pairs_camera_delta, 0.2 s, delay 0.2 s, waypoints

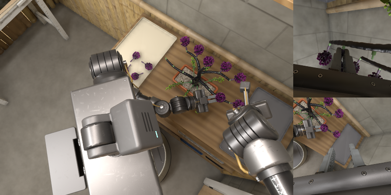R 334 33 695, 41 -15 90, 84 -32 -44, 36. L 359 1 1039, 98 -18 8, -19 -98 6, 6. Base. Camera 1983, -4 -28 -96

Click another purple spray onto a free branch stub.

R: position x=+2 y=-2 z=+1 rotation rx=+0.0 ry=-0.2 rz=+0.0 | L: position x=-1 y=+0 z=+1 rotation rx=+0.6 ry=-1.4 rz=+0.4 grip=-6 | base forward=+0 left=+0 turn_left=+0.0
